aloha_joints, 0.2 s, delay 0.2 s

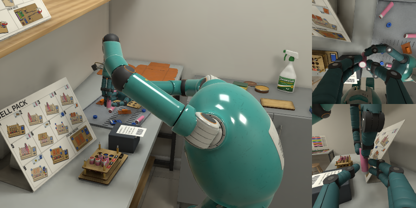R joints 52 67 -23 118 137 -25 27, 507 -72 141, 30 95 1, 95 -30 1, 20, tips 0 -18 145, 12 18 146, -12 19 147. L joints 141 27 -81 63 -68 102 -27, 512 -63 184, 0 8 -100, -8 -99 -8, 8, tips 0 13 145, 12 -11 146, -12 -13 147. Torso joints 382. Base. Camera 28 1426 858, 17 -90 -41, -98 -21 6
[2.457, 0.464, -1.418, 1.097, -1.190, 1.778, -0.473, 0.06, 0.000, 0.013, 0.145, 0.012, -0.011, 0.146, -0.012, -0.013, 0.147, 0.901, 1.168, -0.403, 2.060, 2.386, -0.433, 0.469, 0.16, 0.000, -0.018, 0.145, 0.012, 0.018, 0.146, -0.012, 0.019, 0.147, 0.382, 0.000, 0.000, 0.000]

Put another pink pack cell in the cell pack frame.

[2.430, 0.622, -1.406, 1.270, -1.189, 1.777, -0.459, 0.00, 0.000, 0.003, 0.141, 0.012, -0.006, 0.143, -0.012, -0.004, 0.144, 0.939, 1.240, -0.397, 2.006, 2.364, -0.537, 0.463, 0.17, 0.000, -0.019, 0.145, 0.012, 0.019, 0.146, -0.012, 0.019, 0.147, 0.382, 0.000, 0.000, 0.000]
